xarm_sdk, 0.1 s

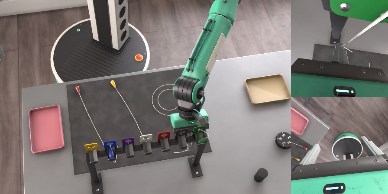R 626 38 216, 0 0 -100, 0 -100 0, 110. L 553 756 71, 41 32 -85, 62 -78 0, 0. Camera 1054 847 1225, -44 -23 -87, -48 88 1
right.set_servo_cartesian([626.2, 37.5, 215.7, 179.9, 0.2, 0.0])
right.set_gripper_position(850)
left.set_servo_cartesian([552.9, 755.9, 70.6, -179.9, -31.3, 38.4])
left.set_gripper_position(0)

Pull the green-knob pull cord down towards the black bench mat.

right.set_servo_cartesian([626.0, 37.4, 215.9, 179.9, 0.1, 0.0])
left.set_servo_cartesian([534.6, 735.1, 72.4, -180.0, -27.4, 38.5])
